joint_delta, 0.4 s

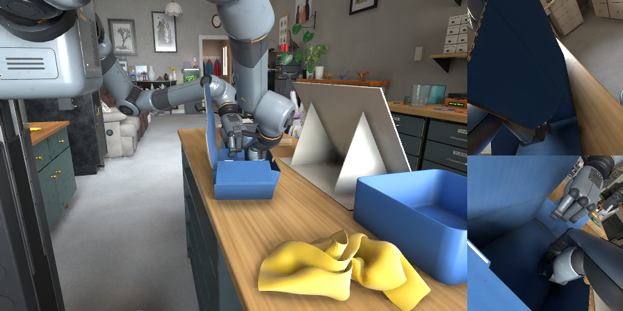R joints 83 51 -107 103 117 -22 -44, 502 -44 818, 0 0 -100, 5 100 0, 0, tips 16 48 122, 24 54 124, 6 49 123, -13 51 121. L joints 16 38 -30 113 69 -72 -42, 473 82 845, 1 -8 -100, -11 99 -8, 0, tips 16 -37 107, 24 -50 109, 6 -45 63, -14 -43 56. Torso joints 675. Base. Camera 250 -754 1096, 25 93 -27, 96 -27 -1

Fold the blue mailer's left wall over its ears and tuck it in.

R573539470571503507544500t507534478i498477488m500490494r500500500 L502497497494498503497501t507477485i499521482m500500500r500500500
